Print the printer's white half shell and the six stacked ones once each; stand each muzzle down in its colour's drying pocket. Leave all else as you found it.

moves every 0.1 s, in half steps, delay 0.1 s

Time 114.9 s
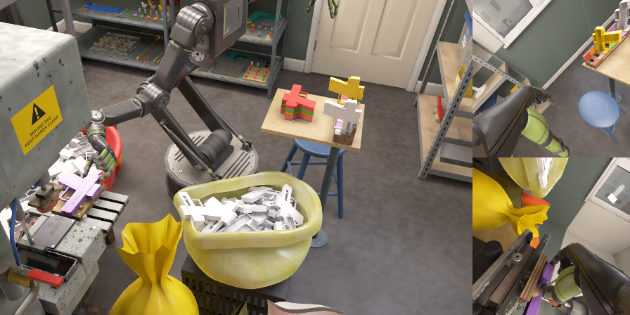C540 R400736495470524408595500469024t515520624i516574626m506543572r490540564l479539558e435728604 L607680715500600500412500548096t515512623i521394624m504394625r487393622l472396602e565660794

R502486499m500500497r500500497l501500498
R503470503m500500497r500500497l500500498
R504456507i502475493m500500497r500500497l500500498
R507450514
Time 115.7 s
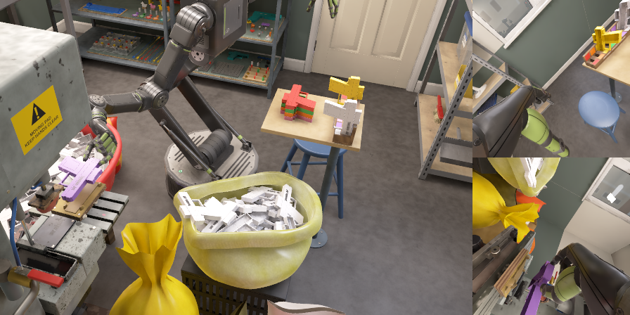C540 R402722499470524408595500469023t516520624i515573625m506543565r490541557l478541553e433729606 L607680715500600501412500548096t515512623i521394624m504394625r487393622l472396602e565660794

R503494503
hold
Rm500501499r499501499
hold
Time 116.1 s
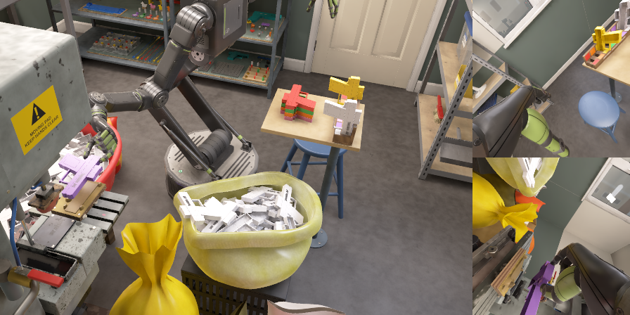C540 R402721500470524408595500469024t516520624i515573625m506545563r490542556l478542551e433729607 L607680715500600500412500548096t515512623i521394624m504394625r487393622l472396602e565660794

hold
R502500499
hold
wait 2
R518492494504498501500
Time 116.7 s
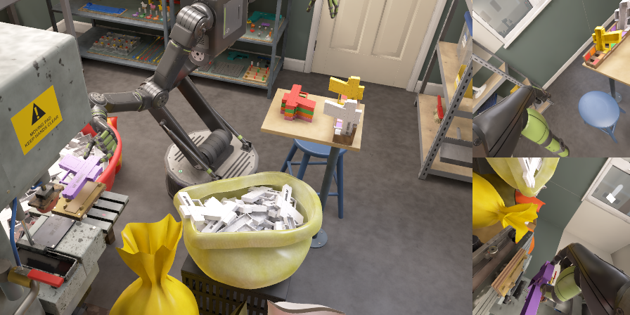C540 R402721500470524408595500469024t516520624i515573625m506545562r490542556l478542551e433729607 L607680715500600500412500548096t515512623i521394624m504394625r487393622l472396602e565660794

R540484489509496498500
R568474482516496496500
R593466475522494493500
R608460473526492494500e501484461
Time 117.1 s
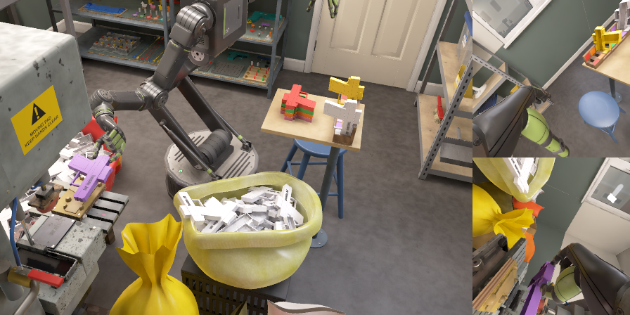C540 R416717496474535410596500472024t516520624i515573625m506545562r490542556l478542551e433728604 L607680715500600501412500548096t515512623i521394624m504394625r487393622l472396602e565660794

R615458475527492492500e504480451
R618458480529494493500e505474448
R619458484529492493500t500525493r500501500e504468441
R616460489528492495500e507464440
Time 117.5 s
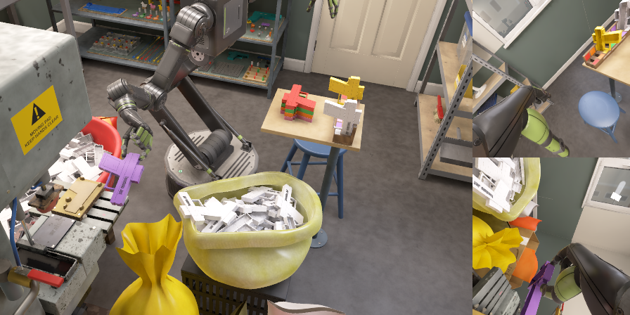C540 R438710492480553417597501477024t516520624i515573625m506545562r490542556l478542551e433724596 L607680715500600501412500548096t515512623i521394624m504394625r487393622l472396602e565660794

R614462495528494495500
R615460502528494495500
R618462506531494493500
R619464511531496493500
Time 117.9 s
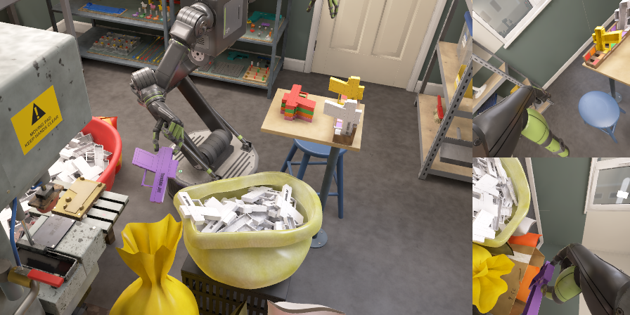C540 R463702492486570430598501482024t514520624i515573625m506545562r490543556l478542551e435715583 L607680715500600501412500548096t515512623i521394624m504394625r487393622l472396602e565660794

R617464517530496495500
R614466522530496495500
R613468528531498493500
R616468533531498493500t503525493
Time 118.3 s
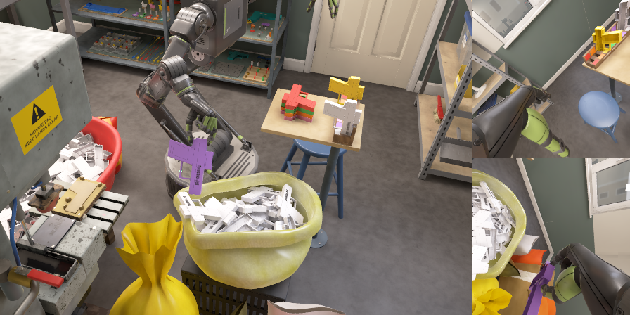C540 R492695497490586450599502485024t514520624i515573625m506545562r490543556l478542551e441699567 L607680715500600501412500548096t515512623i521394624m504394625r487393622l472396602e565660794

R614470538531498493500e534436455
R611472544531500493500e541442461
R605474549531502493500e547450466
R601476552531502493500e562468472
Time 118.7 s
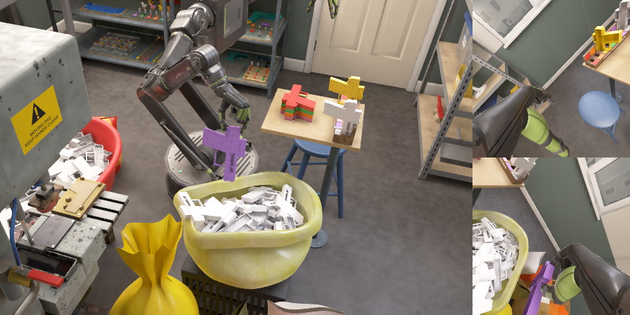C540 R513690506492595468599503485024t515520624i515573625m506545562r490543556l478542551e446689560 L607680715500600501412500548096t515512623i521394624m504394625r487393622l472396602e565660794

R602476556531502491500e583490479
R602478564533502492500
R600480570532504494500
R593482572532504494500
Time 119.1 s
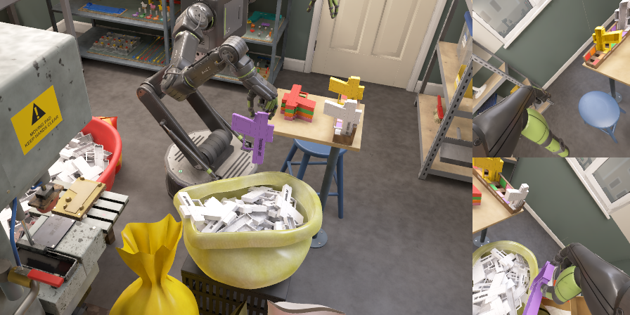C540 R535685519496600492599503484024t515520624i515573625m506545562r490543556l478542551e463685555 L607680715500600501412500548096t515512623i521394624m504394625r487393622l472396602e565660794

R588482577532506494500e569498503
R581482582533506492500e553496503
R577484589533508492500e552502507
R572486592533508492500e554516513
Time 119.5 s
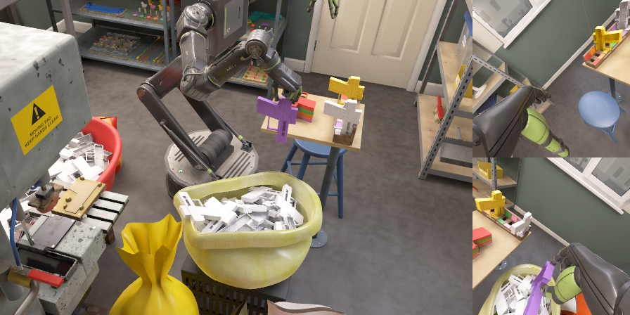C540 R555682538501599517598503480024t515520624i515573625m506545562r490543556l478542551e479684555 L607680715500600501412499548096t515512623i521394624m504394625r487393622l472396602e565660794

R567488595531508491500
R559492595524506494500
R554494598517504496500
R550496597
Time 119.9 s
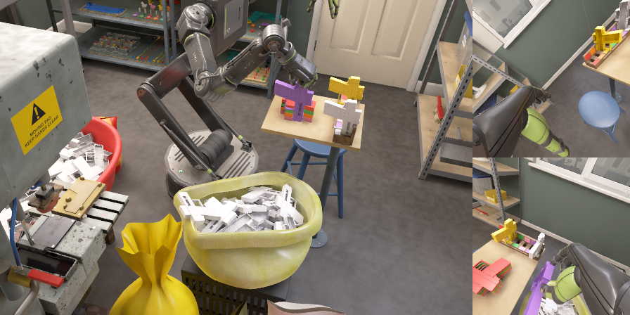C540 R569680559506593536597503475024t515520624i515573625m506545562r490543556l478542551e490688559 L607680715500600501412499548096t515512623i521394624m504394625r487393622l472396602e565660794

R547500592500502500500
R556500575
R568502550498500500500
R581504514
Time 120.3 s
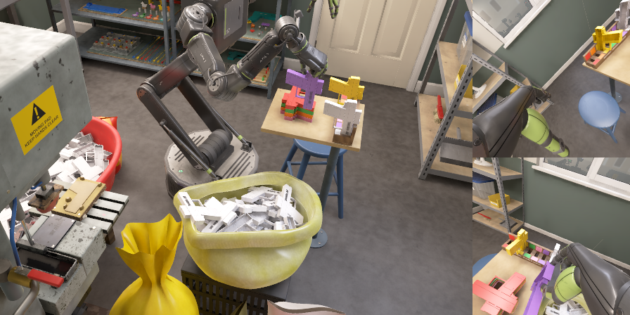C540 R581680577507593537597503474024t515520624i515573625m506545562r490543556l478542551e501690563 L607680715500600501412499548096t515512623i521394624m504394625r487393622l472396602e565660794

R590506487
R588510476
R582518475
R567526479
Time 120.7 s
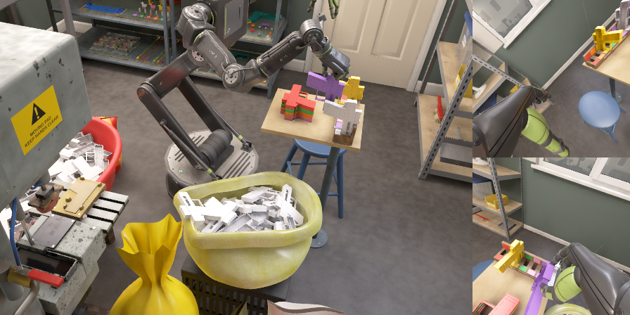C540 R601682576506593537597504475024t515520624i515573625m506545562r490543556l478542551e514685569 L608680715500600501412499548096t515512623i521394624m504394625r487393622l472396602e565660794

R556532481
R550534481
R545532484
R532524487
